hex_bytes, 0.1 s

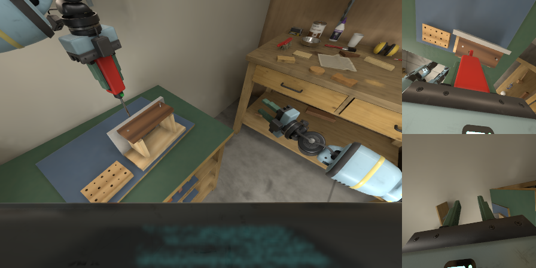R 248 385 465, -49 -1 87, 0 100 2, 40. L -257 232 398, 1 100 0, 48 0 88, 42. Base. Head 0 50. Camera 583, 0 77 64, 100 0 0

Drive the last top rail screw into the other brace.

800800800800800800A3481B9157E97FE7F893FB65800800800800800
